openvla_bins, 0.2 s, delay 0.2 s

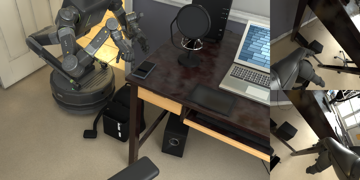R -55 -149 1456, -14 89 43, 87 32 -38, 59, tips 15 -4 124, 15 98 126, 6 44 75, -10 40 66, -21 39 60. L 35 -275 1680, -17 88 -44, -81 -38 -44, 96, tips 15 12 123, 21 -106 124, 4 -106 125, -13 -107 122, -28 -104 102. Camera 1506, 2 -77 -64

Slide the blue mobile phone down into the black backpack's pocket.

139 110 99 111 120 136 157 128 128 128 128 128 128 128 128 128 128 128 128 128 128 128 128 128 128 128 128 128 255 128 128 128 128 128 128 128 128 128 128 128 128 128 128 128
